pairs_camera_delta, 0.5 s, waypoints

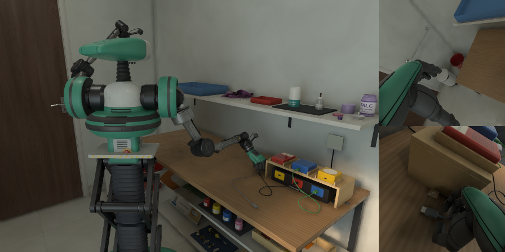R 421 261 1448, 18 90 39, 60 21 -77, 10, tips 17 29 106, 18 65 107, 6 43 74, -9 40 66, -21 39 59. L -363 -401 1539, 1 97 26, -2 26 -97, 96, tips 15 12 123, 21 -106 124, 4 -106 125, -13 -107 122, -28 -104 102. Base. Camera 636, -1 -97 -26

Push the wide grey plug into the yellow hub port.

R: position x=+3 y=+11 z=+5 rotation rx=+0.1 ry=+0.0 rz=-0.1 grip=+1 thumb thumb_x=+0 thumb_y=+0 thumb_z=+0 index index_x=+0 index_y=+0 index_z=+0 middle middle_x=+0 middle_y=+0 middle_z=+0 ring ring_x=+0 ring_y=+0 ring_z=+0 little little_x=+0 little_y=+0 little_z=+0 | L: position x=+0 y=+0 z=+0 | base forward=+0 left=+0 turn_left=+0.0
